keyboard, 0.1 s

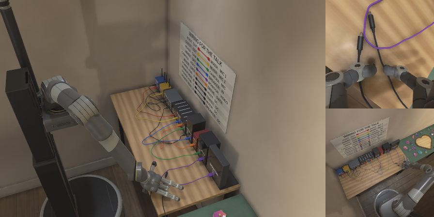R -22 1368 962, 43 87 26, 83 -27 -48, 12, tips 0 -18 158, 30 125 157, 0 17 160, -30 125 157. Base. Camera 1382, -1 64 77, 100 1 0

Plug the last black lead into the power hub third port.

> r7 z3 thumb 0 -1 0
